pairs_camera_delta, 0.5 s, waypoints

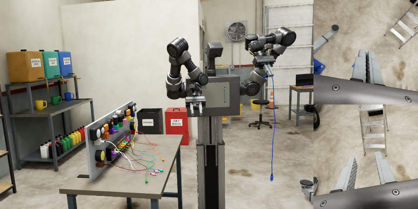R 214 47 1468, -4 62 -78, -100 4 8, 33. L 622 -165 1499, 17 81 -56, -98 8 -18, 3. Base. Camera 1584, -5 -98 -17

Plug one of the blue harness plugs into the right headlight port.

R: position x=+0 y=+0 z=+0 | L: position x=+0 y=+0 z=+0 grip=+1 | base forward=-9 left=+0 turn_left=+0.0
